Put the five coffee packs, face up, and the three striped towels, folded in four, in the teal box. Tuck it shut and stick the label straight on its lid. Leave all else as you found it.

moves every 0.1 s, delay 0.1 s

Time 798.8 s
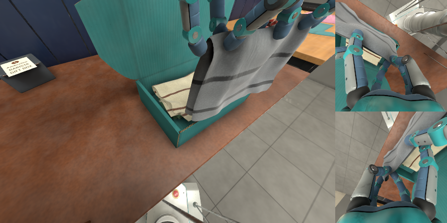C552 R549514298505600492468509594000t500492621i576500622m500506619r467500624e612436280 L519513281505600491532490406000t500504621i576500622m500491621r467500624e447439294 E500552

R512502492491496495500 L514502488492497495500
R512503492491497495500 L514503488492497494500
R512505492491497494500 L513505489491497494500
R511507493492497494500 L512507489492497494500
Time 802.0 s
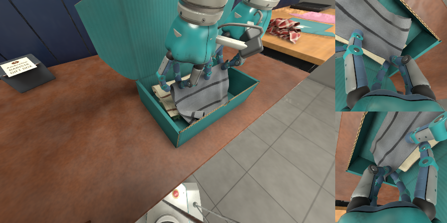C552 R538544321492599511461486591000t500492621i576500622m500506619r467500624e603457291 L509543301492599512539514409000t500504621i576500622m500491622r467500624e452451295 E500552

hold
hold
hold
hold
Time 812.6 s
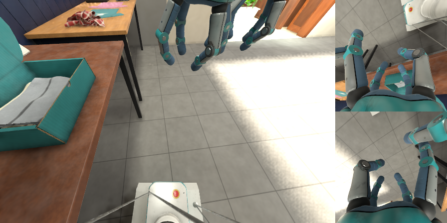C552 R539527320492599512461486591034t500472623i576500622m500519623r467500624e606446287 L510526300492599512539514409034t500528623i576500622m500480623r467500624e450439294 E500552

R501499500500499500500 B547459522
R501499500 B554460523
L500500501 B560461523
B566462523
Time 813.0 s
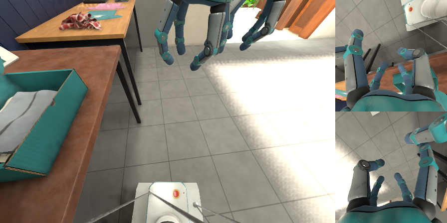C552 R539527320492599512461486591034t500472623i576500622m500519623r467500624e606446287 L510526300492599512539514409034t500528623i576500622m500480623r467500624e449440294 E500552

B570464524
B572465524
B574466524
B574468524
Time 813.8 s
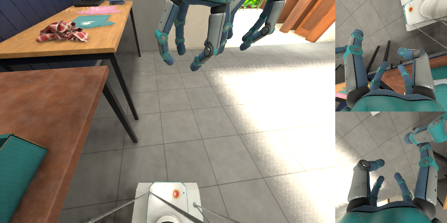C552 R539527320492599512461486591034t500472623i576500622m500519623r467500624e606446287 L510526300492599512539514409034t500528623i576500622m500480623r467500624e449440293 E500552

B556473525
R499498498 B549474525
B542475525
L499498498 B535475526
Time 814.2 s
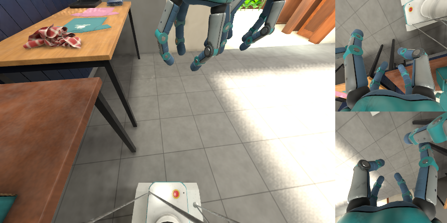C552 R539527320492599512461486591034t500472623i576500622m500519623r467500624e606446287 L510526300492599512539514409034t500528623i576500622m500480623r467500624e449439293 E500552

B526475526
B517476526
hold
hold
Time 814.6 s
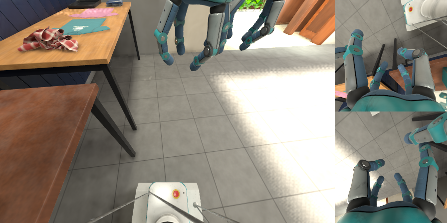C552 R539527320492599512461486591034t500472623i576500622m500519623r467500624e606446287 L510526300492599512539514409034t500528623i576500622m500480623r467500624e449439293 E500552

hold
R502499499
hold
L500499499
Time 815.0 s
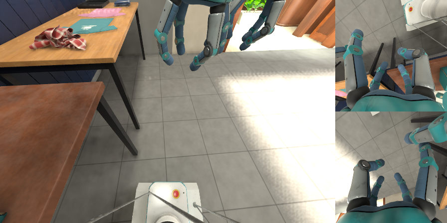C552 R539527320492599512461486591034t500472623i576500622m500519623r467500624e606446287 L510526300492599512539514409034t500528623i576500622m500480623r467500624e449439294 E500552

hold
hold
L499498499 B500500500
R500498499 L494498497
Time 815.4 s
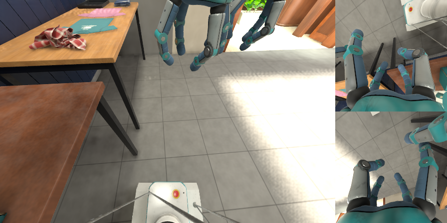C552 R539527320492599512461486591034t500472623i576500622m500519623r467500624e606446287 L510526300492599512539514409034t500528623i576500622m500480623r467500624e449439293 E500552

R501496497500500499500 L488496493500500499500
R501495498499499499500 L480495492500501498500
R502494498499499499500 L474495491500501497500
R502493496499499499500 L469493488499500497500
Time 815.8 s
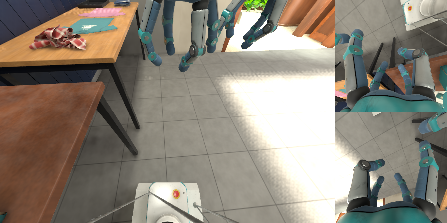C552 R540526319493599511460488591034t500472623i576500622m500519623r467500624e606445287 L502524297495599512538513409034t500528623i576500622m500480623r467500624e441436294 E500552

R503492495499497498500 L467491487499500497500
R505489493499493498500 L466489491499497497500
R505487492499489498500 L468487496498493497500
R505488493499487498500 L475488500497488498500
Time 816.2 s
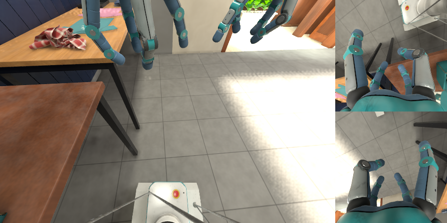C552 R542522317495600508450490586034t500472623i576500622m500519623r467500624e608443285 L487520293500600510544509410034t500528623i576500622m500480623r467500624e424432293 E500552

R504490493500485498500 L482490501497485498500e480491493
R504491494500484499500 L486491502498483498500e484493494
R504491494500484499500 L489491503499483498500e486496495
R503493494500485499500 L491492503499483498500
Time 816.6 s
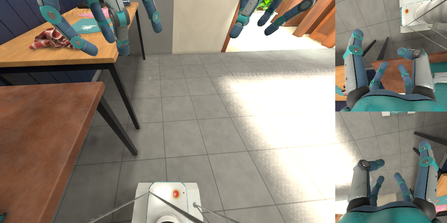C552 R544518315495600507431492572034t500472623i576500622m500519623r467500624e610441283 L480517295501600507565504424034t500528623i576500622m500480623r467500624e415429290 E500552

R503493495500485499500 L492493503499483499500
R503493495500485499500 L492493503498483499500
R502493495500485499500 L492492503498483498500
R502493495501485499500 L492493502499483498500
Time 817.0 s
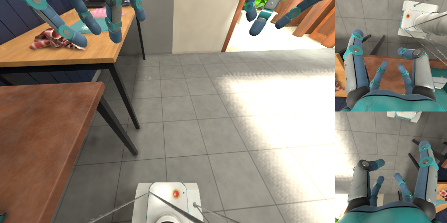C552 R545515313495600506416493554034t500472623i576500622m500519623r467500624e612441282 L477514296502600504582500443034t500528623i576500622m500480623r467500624e410428288 E500552

R502493494501485499500e503495496 L493493502499484499500
R502492494500485499500 L493492502499484499500
R502492495500485499500 L492492502499483499500
R501492494501484499500 L490492502499483498500
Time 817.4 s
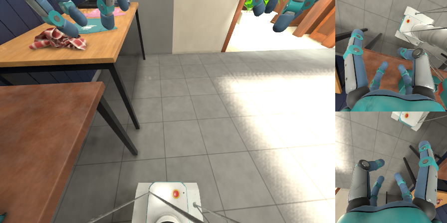C552 R546512311495600505406493533034t500472623i576500622m500519623r467500624e613439280 L473511298504600503594498466034t500528623i576500622m500480623r467500624e407426286 E500552

R501491493501484499500 L489492502499483498500e489494492
R502490493500484499500 L489491502499483499500e490494492
R502491493500483500500 L489491501499483499500e489495492
R501491494501483500500 L489491501498483498500e488495491
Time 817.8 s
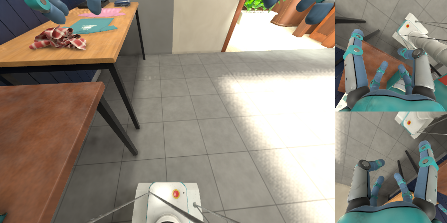C552 R546509308494600505401494508034t500472623i576500622m500519623r467500624e615438279 L468508299505600503600495492034t500528623i576500622m500480623r467500624e401424282 E500552

R500491494501483499500 L488491501499483498500
R501491493501483499500 L489492501499483499500
R501491493501484500500 L489492501499484499500
R501491493501484500500 L490491501499484499500
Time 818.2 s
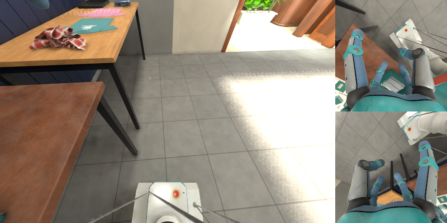C552 R547505306494600505402495482034t500472623i576500622m500519623r467500624e617437277 L463505300507600502598492518034t500528623i576500622m500480623r467500624e396422278 E500552

R501491493501483500500 L490491500499483499500
R501491494501483500500 L490492500499483499500
R501491494501483500500e504496495 L490492501499483499500
R500492494501483501500e503496495 L491493501499483499500
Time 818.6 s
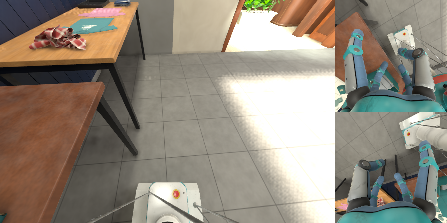C552 R547502303492600504410495457034t500472623i576500622m500519623r467500624e618436275 L459501300508600503590491543034t500528623i576500622m500480623r467500624e392421274 E500552

R500492494501484501500 L491493500499484499500
R501492495501485500500 L492493499499486499500
R501493496501487500500 L494494500500488499500
R500495496501491500500 L495495500500491499500
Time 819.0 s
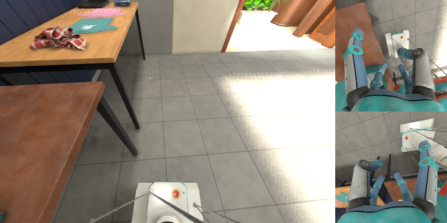C552 R547499301491599504422495438034t500472623i576500622m500519623r467500624e620435273 L456499301510599504578490562034t500528623i576500622m500480623r467500624e389420271 E500552

R500496497501494500500 L497496500499493500500
hold
R500498499500499500500 L500499499
hold
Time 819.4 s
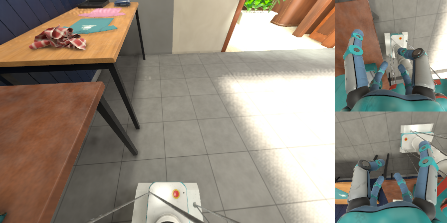C552 R547498301490599504426495433034t500472623i576500622m500519623r467500624e620435273 L455498301510599503574491567034t500528623i576500622m500480623r467500624e388419270 E500552

R500499499
hold
L500498499
Lt500503501m500497501r498500500
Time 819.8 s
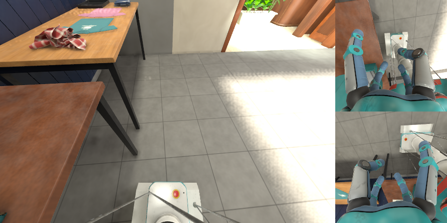C552 R547498301490599504426495433034t500472623i576500622m500519623r467500624e620435273 L455498301510599503574491567034t500528623i576500622m500480623r467500624e388420270 E500552

Lt500513503i499500500m500484504r489500502
Lt500528504i498500501m500468505r479500503
Lt500537500i498500501m500455500r468500500
Lt500529497i498500501r471500497
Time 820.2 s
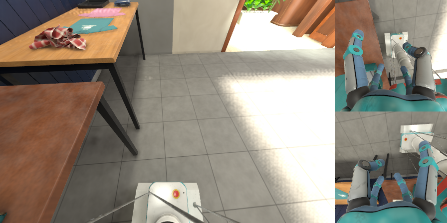C552 R547498301490599504426495433034t500472623i576500622m500519623r467500624e620435273 L455498301510599503574491566090t500555627i574500623m500451629r447500627e388419270 E500552

Lm500476495r481500497
Lt500508497
hold
Lt500503499
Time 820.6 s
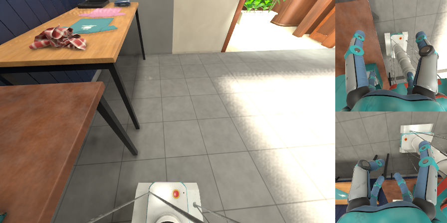C552 R547498301490599504426495433034t500472623i576500622m500519623r467500624e620435273 L455498301510599503574491566126t500572623i573500623m500428624r428500623e388419270 E500552

Rt500497501m500503501r498500500 Lt500501500m500499499
Rt500488503i499500500m500516504r489500502
Rt500474504i498500501m500531504r479500503
Rt500465500i498500501m500541501r468500500
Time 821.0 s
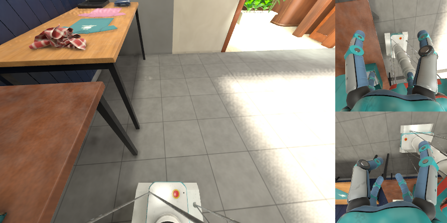C552 R547498301490599504426495433061t500459627i575500622m500533627r457500626e620435273 L455498301510599503574491566126t500573623i573500623m500428623r428500624e388419270 E500552

Rt500468497i498500501m500536497r471500498
Rt500481496m500526495r481500497
Rt500493498
Rt500497499
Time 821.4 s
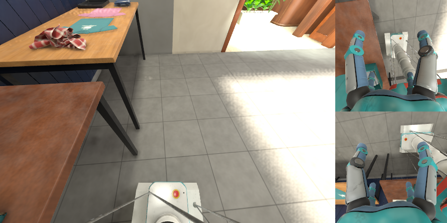C552 R547498301490599504426495433126t500429624i573500623m500570624r429500624e620435273 L455498301510599503574491566126t500573623i573500623m500428623r428500624e388419270 E500552

Rt500498499r498500499
Rr499500499 B500500501
B500500505
B500500512
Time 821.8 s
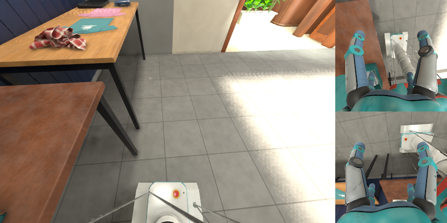C552 R547498301490599504426495433126t500427623i573500623m500572623r428500623e620435273 L455498301510599503574491566126t500573623i573500623m500428623r428500624e388419270 E500552

B499500521
B499501527
R499498498 B499502532
B499503537
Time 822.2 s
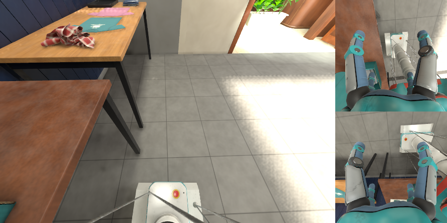C552 R547498301490599504426495433126t500427623i573500623m500572623r428500623e620435273 L455498301510599503574491566126t500573623i573500623m500428623r428500624e388420270 E500552

L499500500 B499504543
B499505547
B499506552
B499508557
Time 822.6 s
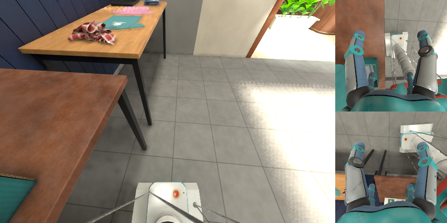C552 R547498301490599504426495433126t500427623i573500623m500572623r427500623e620435273 L455498301510599503574491566126t500573623i573500623m500428623r428500624e388420270 E500552

B499509562
R499499500 B498511566
L499498499 B498513569
B499515575
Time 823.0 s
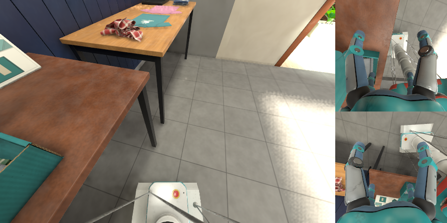C552 R547498301490599504426495433126t500427623i573500623m500572623r427500623e620435273 L454498301510599503574491566126t500573623i573500623m500428623r428500624e388420270 E500552

B500518578
B500520580
B501522583
B502524584
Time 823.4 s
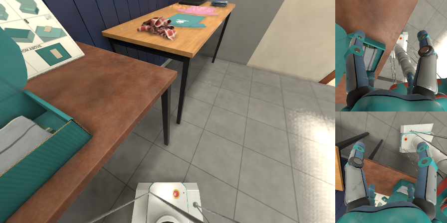C552 R547498301490599504426495433126t500427623i573500623m500572623r427500623e620436273 L454498301509599503574491566126t500573623i573500623m500428623r428500624e387420270 E500552

B503527581
R499499501 B502529577
L500499500 B502532571
B501534574
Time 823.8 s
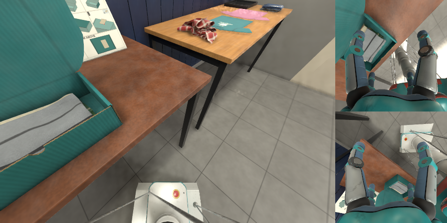C552 R547498301490599504426495433126t500427623i573500623m500572623r427500623e620435273 L454498301510599503574491566126t500573623i573500623m500428623r428500624e387420270 E500552

B501537573
R499499500 B501539570
B501541572
B501545561
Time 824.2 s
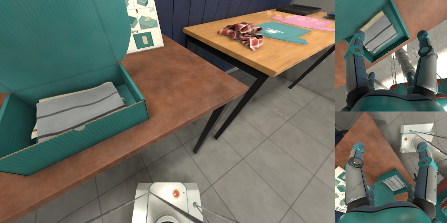C552 R547498301490599504426495433126t500427623i573500623m500572623r427500623e620435274 L454498301510599503574491566126t500573623i573500623m500427623r428500624e387420270 E500552

B500547554
L500499500 B499550551
B499552549
B499555546
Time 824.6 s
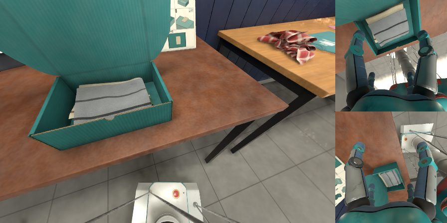C552 R547498301490599504426495433126t500427623i573500623m500572623r427500623e620435274 L454498301510599503574491566126t500573623i573500623m500427623r428500624e387420270 E500552

B498557540
B497559535
B497561531
B497563528
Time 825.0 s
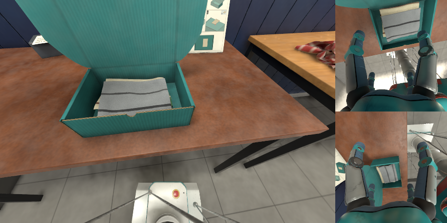C552 R547498301490599504426495433126t500427623i573500623m500572623r427500623e619435274 L454498301510599503574491566126t500573623i573500623m500427623r428500624e387420270 E500552

B497565521
B497566514
B496568508
B496569501
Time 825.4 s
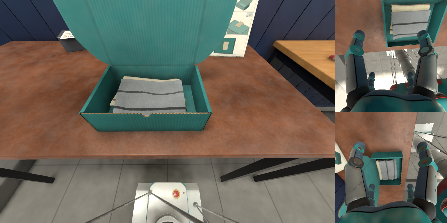C552 R547498301490599504426495433126t500427623i573500623m500572623r427500623e620435273 L454498301510599503574491567126t500573623i573500623m500427623r428500624e388420269 E500552

B495568513
B495567527
hold
hold
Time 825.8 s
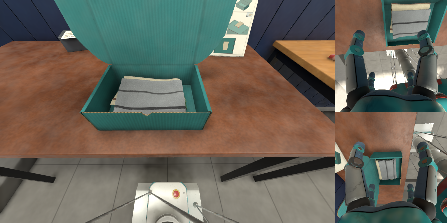C552 R547498301490599504426495433126t500427623i573500623m500572623r427500623e620435274 L454498301510599503574491566126t500573623i573500623m500427623r428500624e388420270 E500552

hold
R502499498 L502498499
hold
hold
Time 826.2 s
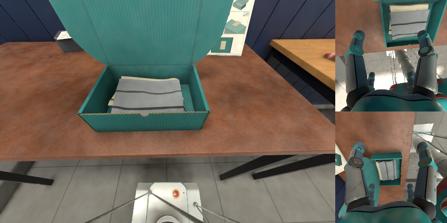C552 R547498301490599504426495433126t500427623i573500623m500572623r427500623e620435273 L454498301509600503574491566126t500573623i573500623m500427623r428500624e387420270 E500552

hold
hold
hold
hold
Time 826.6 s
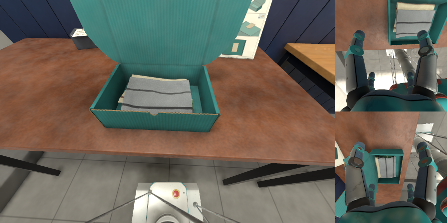C552 R547498301491599503426495433126t500427623i573500623m500572623r427500623e620435273 L454498301510599503574491567126t500573623i573500623m500427623r428500624e388420269 E500552

B500499509 E500497
R496498499500498500500 L496498495500498500500 E500479
R487499507500497500500 L487501498500497499500 E500449
R494500506 L494500498 E500419
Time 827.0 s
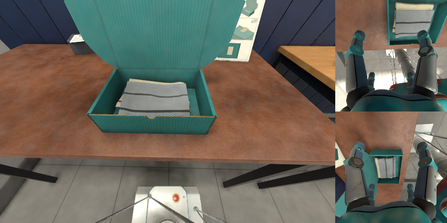C548 R545500301490599503427495432126t500427623i573500623m500572623r427500623e619437273 L452500299510599503573490568126t500573623i573500623m500427623r428500624e386422267 E500547

R507498496 L507496497 E500403
R510498493500502500500 L510497500500502501500 E500408
R505499496 L505499503 E500433
L501500503500501500500
